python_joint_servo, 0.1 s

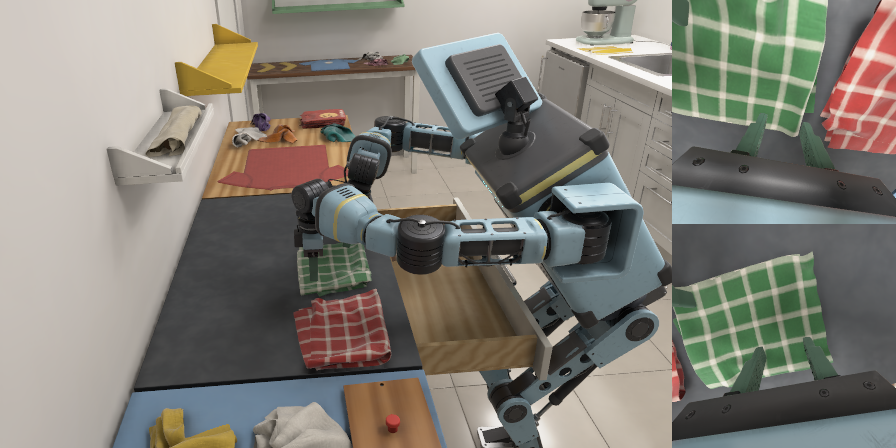R joints 128 31 -90 105 80 -88 74, 544 -114 865, 25 -2 -97, 0 -100 2, 53. L joints 123 4 -83 55 -96 94 51, 639 27 854, 3 0 -100, 0 100 0, 47. Torso joints 303. Base. Camera 629 1204 1600, -4 -88 -46, -100 7 -4
right.servo_j([2.232, 0.539, -1.574, 1.838, 1.390, -1.541, 1.297])
right.gripper.move(0.053)
left.servo_j([2.146, 0.070, -1.450, 0.958, -1.674, 1.640, 0.885])
left.gripper.move(0.047)
torso.move(0.303)
base.move(0.000, 0.000, 0.000)

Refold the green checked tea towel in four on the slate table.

right.servo_j([2.224, 0.571, -1.568, 1.742, 1.398, -1.533, 1.165])
left.servo_j([2.150, 0.074, -1.458, 0.950, -1.692, 1.624, 0.872])
